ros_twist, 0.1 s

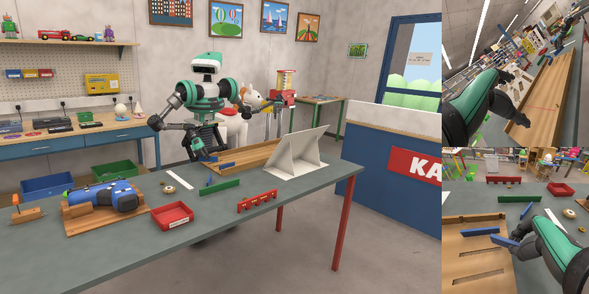R 479 -337 81, 27 41 -87, 84 -54 1, 6, tips 15 35 124, 24 55 125, 6 55 125, -10 42 56, -22 42 51. L 397 363 241, 32 -47 -82, -47 68 -57, 96, tips 15 12 123, 21 -106 124, 4 -106 125, -13 -107 122, -28 -104 102. Base. Camera 1751 -1271 697, -73 60 -33, 63 78 2

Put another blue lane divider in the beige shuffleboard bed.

right_twist: {linear: {x: 0.025, y: 0.111, z: 0.011}, angular: {x: 0.02, y: 0.09, z: 0.69}}
right_gripper: {position: 0.000}
right_thumb: {thumb_x: 0.000, thumb_y: 0.000, thumb_z: 0.000}
right_index: {index_x: 0.000, index_y: 0.000, index_z: 0.000}
right_middle: {middle_x: 0.000, middle_y: 0.000, middle_z: 0.000}
right_ring: {ring_x: 0.000, ring_y: 0.000, ring_z: 0.000}
right_little: {little_x: 0.000, little_y: 0.000, little_z: 0.000}
left_twist: {linear: {x: 0.000, y: 0.000, z: 0.000}, angular: {x: 0.00, y: 0.00, z: 0.00}}
left_gripper: {position: 0.096}
left_thumb: {thumb_x: 0.000, thumb_y: 0.000, thumb_z: 0.000}
left_index: {index_x: 0.000, index_y: 0.000, index_z: 0.000}
left_middle: {middle_x: 0.000, middle_y: 0.000, middle_z: 0.000}
left_ring: {ring_x: 0.000, ring_y: 0.000, ring_z: 0.000}
left_little: {little_x: 0.000, little_y: 0.000, little_z: 0.000}
cmd_vel: {linear: {x: 0.000, y: 0.000}, angular: {z: 0.00}}
